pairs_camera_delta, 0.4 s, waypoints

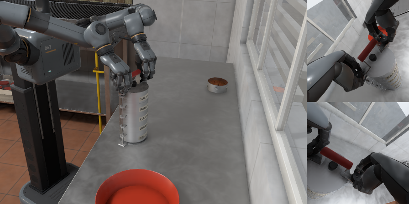R -121 -52 1140, -3 88 48, 77 33 -55, 17, tips 13 30 123, 25 65 125, 6 61 123, -14 43 56. L -41 -111 1255, -3 88 48, -59 -40 70, 19, tips 17 -29 123, 25 -65 124, 6 -65 124, -13 -42 56. Base. Camera 764, 3 -88 -47

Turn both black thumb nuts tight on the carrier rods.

R: position x=+1 y=-1 z=+0 rotation rx=-0.2 ry=+3.7 rz=+2.0 grip=-17 thumb thumb_x=+13 thumb_y=+27 thumb_z=-10 index index_x=-1 index_y=-17 index_z=-6 middle middle_x=+0 middle_y=-7 middle_z=-3 ring ring_x=+0 ring_y=+0 ring_z=+0 | L: position x=+0 y=-1 z=+0 rotation rx=+0.0 ry=+0.0 rz=+0.1 grip=-15 thumb thumb_x=+3 thumb_y=-27 thumb_z=-10 index index_x=-1 index_y=+14 index_z=-4 middle middle_x=+0 middle_y=+13 middle_z=-6 ring ring_x=+0 ring_y=-1 ring_z=+0 | base forward=+0 left=+0 turn_left=+0.0
